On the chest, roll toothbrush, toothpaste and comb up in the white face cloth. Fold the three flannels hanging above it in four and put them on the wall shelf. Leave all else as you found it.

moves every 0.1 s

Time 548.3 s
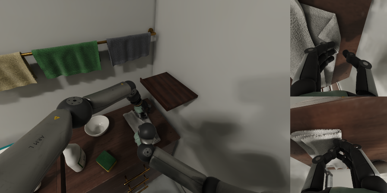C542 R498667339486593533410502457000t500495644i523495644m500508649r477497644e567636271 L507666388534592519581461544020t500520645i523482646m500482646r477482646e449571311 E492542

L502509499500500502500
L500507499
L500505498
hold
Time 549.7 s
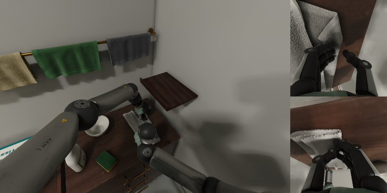C542 R498667339486593533410502457000t500495644i523495644m500508649r477497644e567636271 L507669388533593519581462544018t500519645i523483646m500483647r477483646e454574310 E492542

Li500504500r500504500
Lt500495500i500504500m500505500r500504500
Lt500495500i500504500m500505500r500504500
Lt500495500i500504500m500505500r500504500
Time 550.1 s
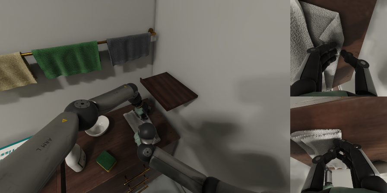C542 R498667339486593533410502457000t500495644i523495644m500508649r477497644e567636271 L507669388533593519581462544008t500514645i523487646m500488647r477487646e454574310 E492542

Lt500495500i500505500m500505500r500504500
L500499498t500495500i500505500m500505500r500504500
Lt500494499i500505500m500506499r500504500
Lt500493499i500505500m500507499r500504500
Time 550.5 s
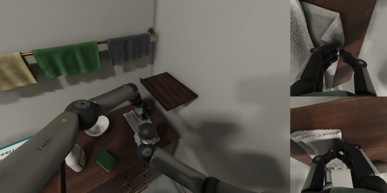C542 R498667339486593533410502457000t500495644i523495644m500508649r477497644e567636271 L507669388533593519581462544001t500510646i523493647m500491648r477492646e454574310 E492542

Lt500498499i500505500m500503499r500504500
Li500505500r500504500
Li500505499r500505500
Lt500496498i500501499r500499500
